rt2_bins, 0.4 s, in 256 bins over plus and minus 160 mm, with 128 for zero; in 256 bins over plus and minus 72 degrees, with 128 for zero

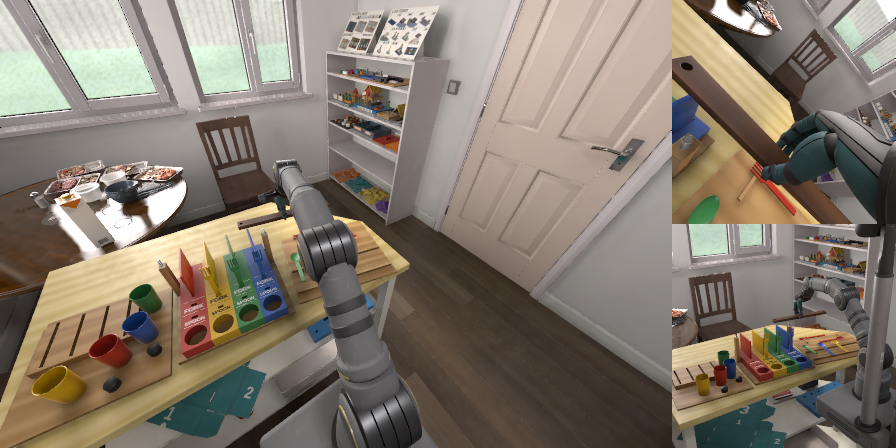R 657 -98 173, -5 1 -100, 99 -14 -5, 23, tips 14 18 106, 18 54 104, 4 54 104. Base. Head -33 39. Camera 12 111 660, 65 -43 -63, -55 -83 0

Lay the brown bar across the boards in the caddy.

0 128 198 141 128 129 131 229 128 128 128 128 128 128 128 128 128 128 128 128 128 128
